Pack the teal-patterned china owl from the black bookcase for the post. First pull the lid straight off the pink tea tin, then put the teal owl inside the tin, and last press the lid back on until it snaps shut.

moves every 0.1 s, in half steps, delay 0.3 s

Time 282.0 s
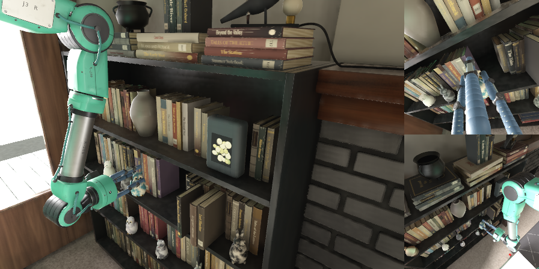C521 R440626470549509587585473454046e427499433

R491404509501490498500
R490404510503492499500
R491404509503492499500
R491404509503490499500
R492410511500490500500
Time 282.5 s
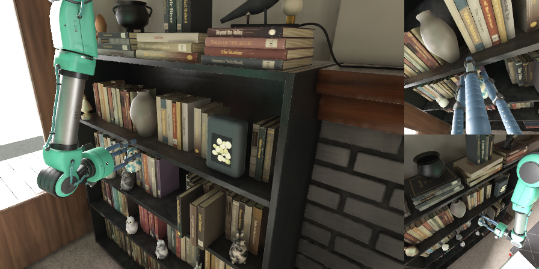C521 R437602472543508590588472460046e423471425

R499426522500490500500
R510446535503490499500
R522476544503490499500
R528498549501492498500
R530512549500494500500
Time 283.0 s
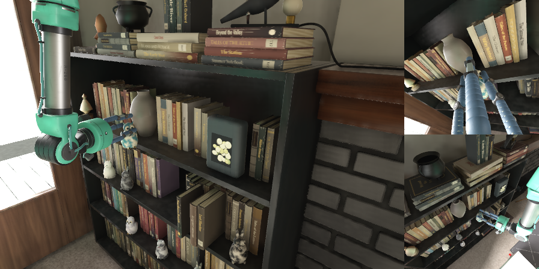C521 R435577476535508593591473468046e415445414

R529514548500494500500
R525514541500494500500
R519512531499496502500
R512506516499498502500
R503500504
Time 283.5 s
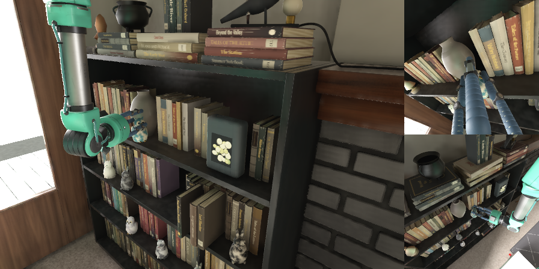C521 R442578490528507596593472474046e417445414

hold
Re510496508
hold
hold
R505500503501490498500
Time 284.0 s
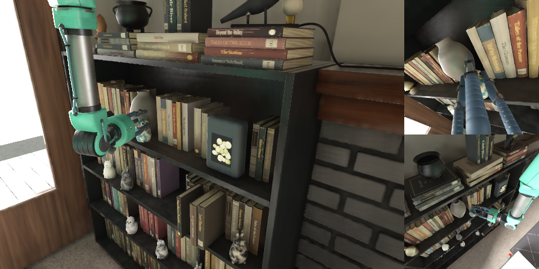C521 R444579493527507596593473476046e418447415

R511504504500480500500
R517506502500476500500
R515502501500474500500
R512502502500474500500
R513504501500478500500
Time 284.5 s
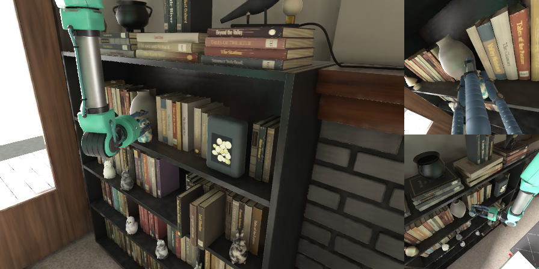C521 R446580493518507598595473485046e423447414

R511502501500482500500
R508502502500486500500
R506506501500490500500
R503510499
R501510498501498498500
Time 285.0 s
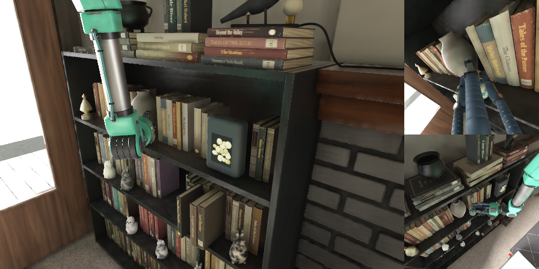C521 R449581494499507600596473503046e432450407

R500510500
R500508500
hold
hold
hold
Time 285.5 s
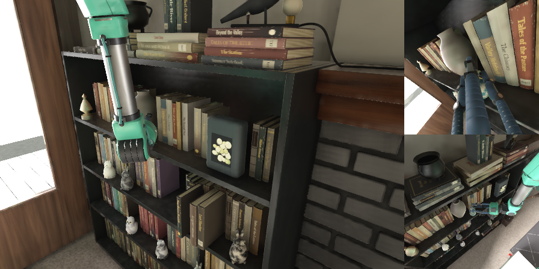C521 R450584494494507600596472508046e435453407

R500500500
R500502500499500502523
hold
hold
hold
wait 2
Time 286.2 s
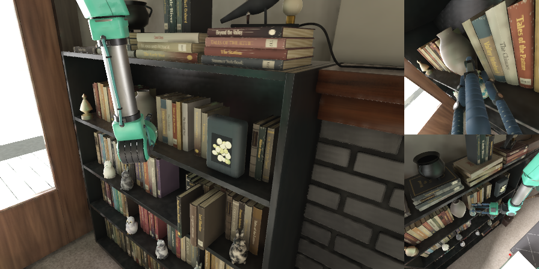C521 R450584494494507600596473508047e436453407

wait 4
R500498496
R501494478
R502490458
R504488447
R507488449500504500540
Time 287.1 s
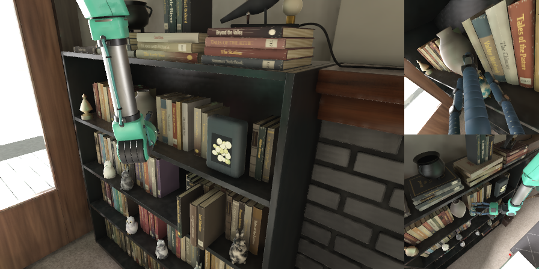C521 R450584494494507600596473508070e436453407

R516492459503514504540
R527496467503522506540
R532500474504530509540
R536500476505534512538
R537500475505536512500
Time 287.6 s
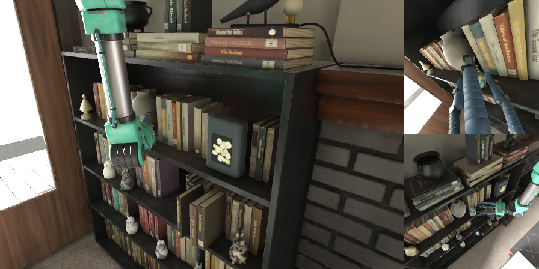C521 R451582482497507600596474505069e438450398

R539502475503536511500
R537500475505538512500
R539502475505538512500
R542502482505536512500
R542500491503534511500
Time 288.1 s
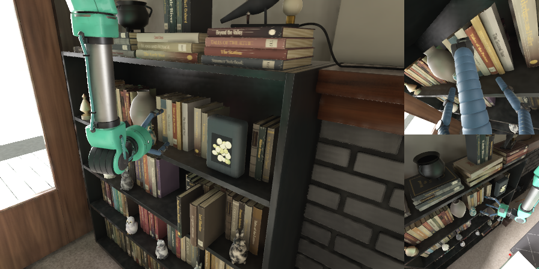C521 R461582475525505597596483476128e436451400

R541500504504532509500
R541500516505530507500
R539500524505524507500
R535498528504516505500
R532498529
